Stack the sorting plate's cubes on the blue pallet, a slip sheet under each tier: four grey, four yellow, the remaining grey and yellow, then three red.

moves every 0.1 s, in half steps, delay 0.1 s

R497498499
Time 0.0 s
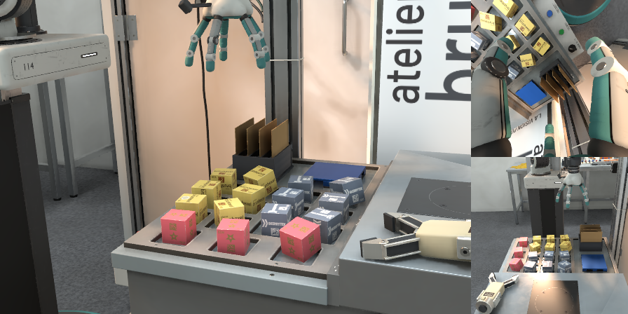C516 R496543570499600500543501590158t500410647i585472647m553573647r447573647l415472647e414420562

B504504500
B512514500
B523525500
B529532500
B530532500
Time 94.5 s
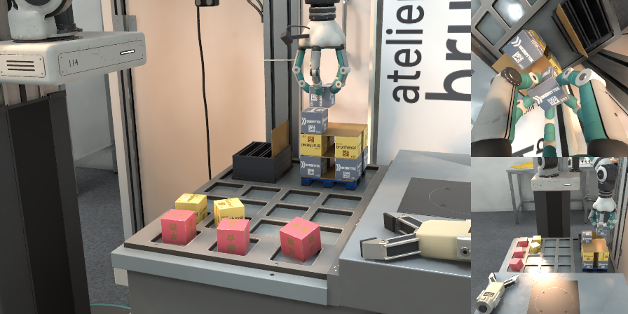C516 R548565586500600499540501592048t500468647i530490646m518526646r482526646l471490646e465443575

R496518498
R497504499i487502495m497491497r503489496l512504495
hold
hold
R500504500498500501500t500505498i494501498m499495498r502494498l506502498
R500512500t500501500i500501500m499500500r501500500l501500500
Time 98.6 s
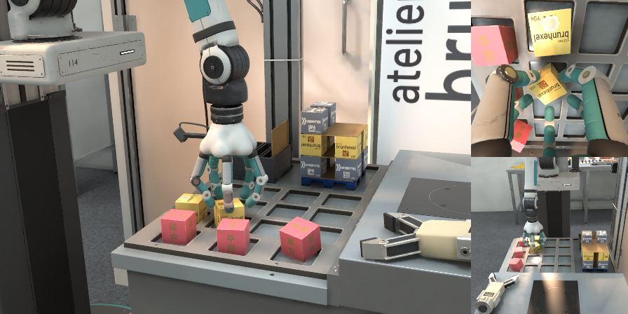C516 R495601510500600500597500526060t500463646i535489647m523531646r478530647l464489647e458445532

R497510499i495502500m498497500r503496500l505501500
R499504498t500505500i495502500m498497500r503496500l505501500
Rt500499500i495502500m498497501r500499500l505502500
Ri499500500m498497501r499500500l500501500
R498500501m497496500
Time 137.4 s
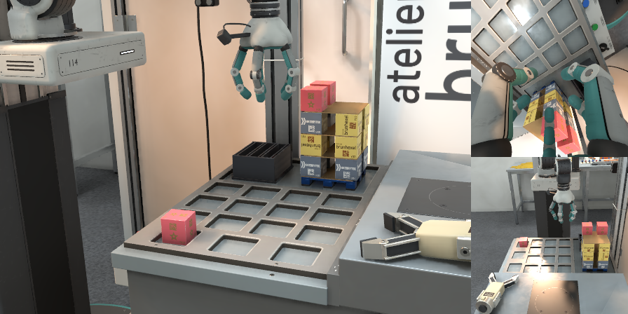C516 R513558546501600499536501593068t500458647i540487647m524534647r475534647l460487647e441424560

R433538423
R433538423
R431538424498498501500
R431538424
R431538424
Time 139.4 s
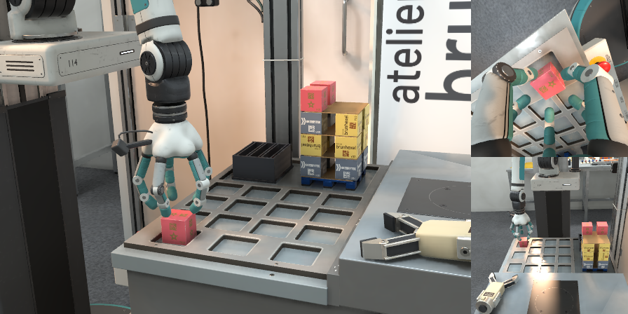C516 R471597498500600500533500594066t500458647i539488647m524534647r476533647l461487647e444439524

R501530502t500505500i495501500m497495500r503495500l506502500
R500528500t500505500i495501500m497496500r503495500l506502500
R498520501t500505500i495501500m497496500r503495500l506502500
R498512501t500505500i495502500m497496500r504495500l506502500
Rt500499500i495502500m500499500r501499500l501500500
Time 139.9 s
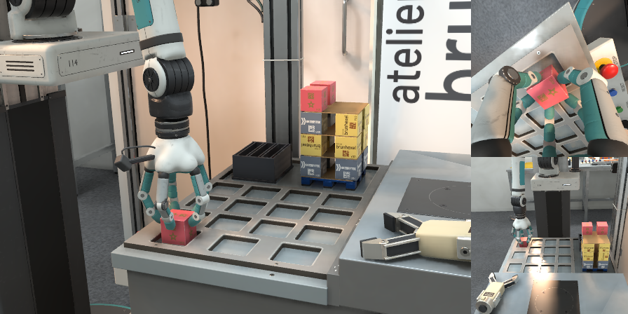C516 R471603498500600500533500594052t500465647i532489647m520528647r480527647l469490647e448444520

R498502501t500502499i497501499m499497499r502497499l504501499
Rt500506498i493502497m496493497r504493497l508502497
Rt500510497i489503495m493490496r507489495l513504495
Rt500510496i488503495m493489495r507488494l514504494
Ri488503495r506489495
R498498501m495490496
R498484501t500509497m495491496
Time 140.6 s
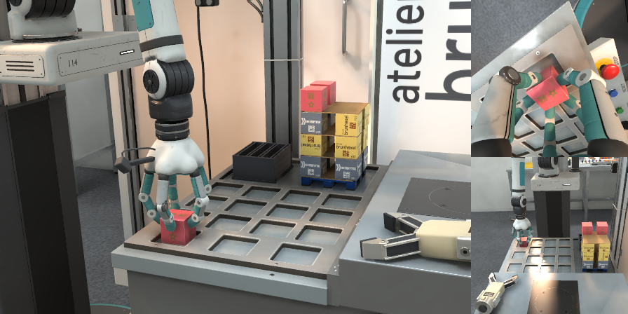C516 R471604498500600500533500594047t500466646i530490646m517525646r483525646l471491647e448445520

R501464502
R520442511
R544428521
R567432529500502500500
R583446533i488502495m496491496r504489495l513503494
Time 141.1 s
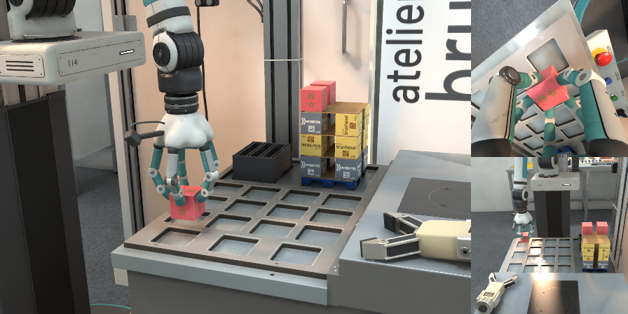C516 R476593500500600500533500594047t500466646i530490646m517525646r483525646l471491647e445437527

R593454534502502499500
R595456533502502499500
R593456534
R593456534
R592456533502502499500m497491497r503490496l513503495
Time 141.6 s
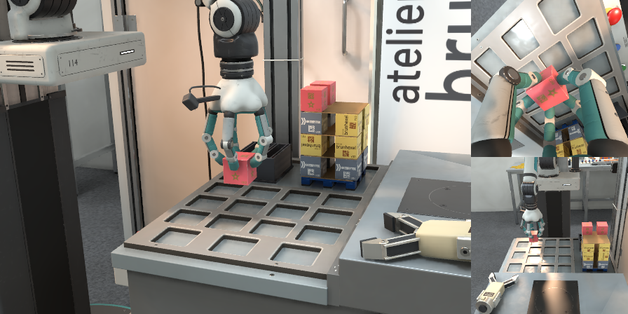C516 R503579510500600500535500594046t500466647i530490646m517525646r483524646l471491646e449434538

R591458535
R588458542
R583456552500502500500
R573456564
R565456574501502497500
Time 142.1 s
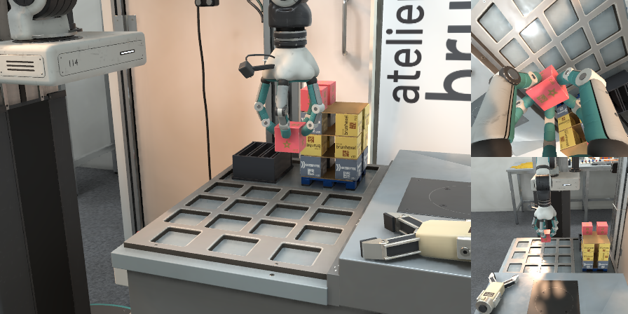C516 R527568522500600499536501593047t500466647i530490646m518525646r483524646l471491646e455436546

R560456577
R559454579502502499500
R559456579t500510496i487503495m498491497r502490497
R561458578
R559458579
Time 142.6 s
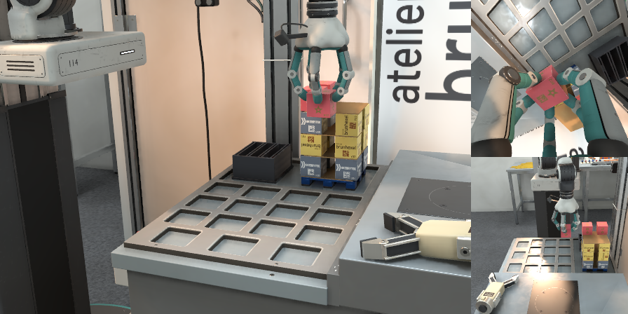C516 R544557543500600500538500593047t500466647i530490646m518525646r483524646l471491647e459437556

R558464578502502499500
R556490570
R549520557
R530534533
R510532510
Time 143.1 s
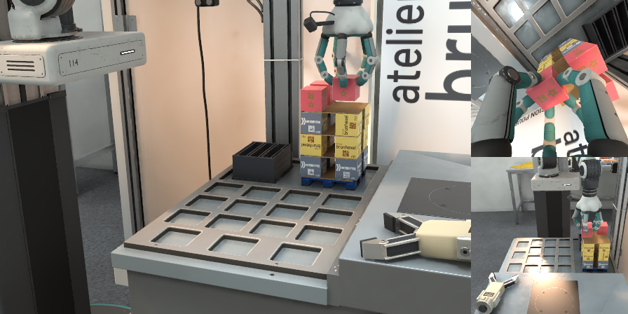C516 R559555561500600500539500592047t500466646i530490646m518525646r483524646l471491647e466444564

R497518499
R496504498499502498500m498492497r501490496l514502494
hold
hold
R499504503498498501500t500508497i490502496m499494498r501493498l510502496
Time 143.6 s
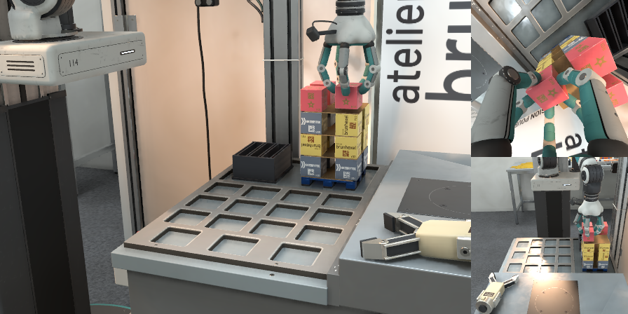C516 R559559562500600500539500592047t500466646i530490646m518525646r482524646l471490646e469447564

R501510506498496501500t500503499i496501499m500498499r500498499l503501499
R500510504498496501500t500499500i501500500m500501500r500501500l499500500
R498504501
R497500499t500499500m501500500r499500500
R497496499i501500500m501500500r499500500l500499500
